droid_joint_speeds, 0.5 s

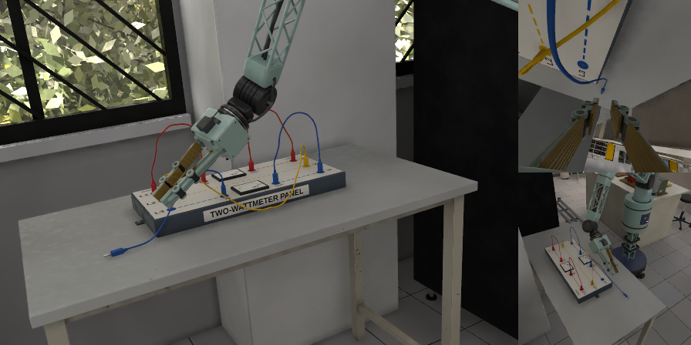R joints 69 58 93 84 51 26, 608 -755 119, 80 7 -59, -19 97 -13, 30. Torso joints 221. Camera 895 408 521, -40 -87 -30, -89 44 -9

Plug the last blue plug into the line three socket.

[-0.05, 0.14, -0.03, 0.27, -0.01, 0.13, 0.83, 0.000]
